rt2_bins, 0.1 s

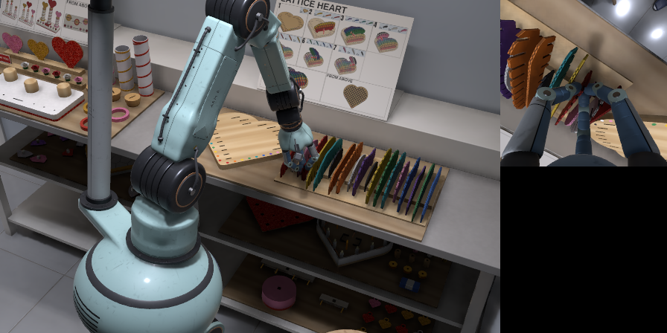R 427 69 845, 27 -8 -96, -39 90 -19, 3, tips 0 -12 147, 7 5 146, -7 5 146. Base. Camera -546 -914 1906, 49 62 -61, 78 -62 0

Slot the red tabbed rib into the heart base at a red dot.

0 128 128 128 128 128 128 255 128 128 128 127 128 127 129 128 127 128 128 128
